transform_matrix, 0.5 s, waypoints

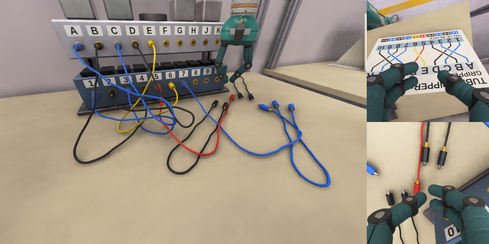R 523 -301 78, 2 0 -100, 58 82 1, 2, tips 0 -10 145, 12 9 146, -12 10 146. L 264 454 363, -1 1 -100, 30 95 1, 27, tips 0 22 146, 12 -21 147, -12 -21 147. Base. Head -20 35. Camera 191 -30 198, 77 -28 -58, -34 -94 0
right matrix: -0.816 0.578 0.016 0.523 0.578 0.816 -0.005 -0.301 -0.016 0.005 -1.000 0.078; gripper: 0.002; thumb: 0.000 -0.010 0.145; index: 0.012 0.009 0.146; middle: -0.012 0.010 0.146
left matrix: -0.953 0.303 -0.011 0.264 0.303 0.953 0.014 0.454 0.015 0.010 -1.000 0.363; gripper: 0.027; thumb: 0.000 0.022 0.146; index: 0.012 -0.021 0.147; middle: -0.012 -0.021 0.147
base: 0.000 0.000 0.000
head: -0.350 0.619

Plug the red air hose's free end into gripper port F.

right matrix: -0.702 0.713 -0.006 0.525 0.713 0.702 -0.004 -0.333 0.002 -0.007 -1.000 0.059; gripper: 0.027; thumb: 0.000 -0.022 0.145; index: 0.012 0.021 0.146; middle: -0.012 0.022 0.146
left matrix: -0.953 0.303 -0.012 0.264 0.303 0.953 0.014 0.454 0.016 0.010 -1.000 0.362; index: 0.012 -0.021 0.146; middle: -0.012 -0.022 0.146
